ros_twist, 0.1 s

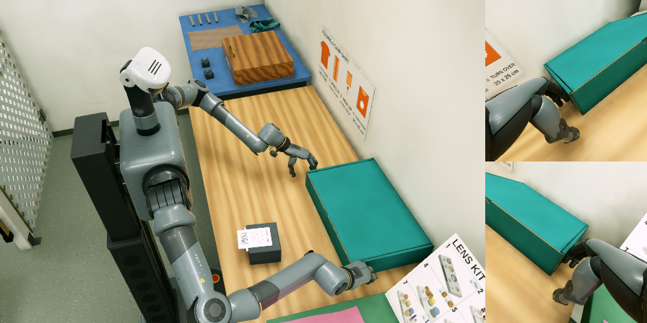R 571 -355 52, 9 21 -97, 97 18 13, 57, tips 16 10 124, 27 83 125, 6 84 125, -16 84 121. L 580 135 53, 8 -22 -97, -97 21 -13, 57, tips 17 -10 124, 27 -83 125, 6 -84 125, -16 -84 121. Base. Camera 150 -935 1214, 12 71 -69, 97 -23 -6

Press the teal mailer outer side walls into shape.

right_twist: {linear: {x: 0.000, y: 0.000, z: 0.000}, angular: {x: 0.00, y: 0.00, z: 0.00}}
right_gripper: {position: 0.058}
right_thumb: {thumb_x: 0.000, thumb_y: 0.000, thumb_z: 0.000}
right_index: {index_x: 0.000, index_y: 0.000, index_z: 0.000}
right_middle: {middle_x: 0.000, middle_y: 0.000, middle_z: 0.000}
right_ring: {ring_x: 0.000, ring_y: 0.000, ring_z: 0.000}
left_twist: {linear: {x: 0.000, y: 0.000, z: 0.000}, angular: {x: 0.00, y: 0.00, z: 0.00}}
left_gripper: {position: 0.058}
left_thumb: {thumb_x: 0.000, thumb_y: 0.000, thumb_z: 0.000}
left_index: {index_x: 0.001, index_y: -0.016, index_z: 0.000}
left_middle: {middle_x: 0.000, middle_y: 0.000, middle_z: 0.000}
left_ring: {ring_x: 0.000, ring_y: 0.000, ring_z: 0.000}
cmd_vel: {linear: {x: 0.000, y: 0.000}, angular: {z: 0.00}}
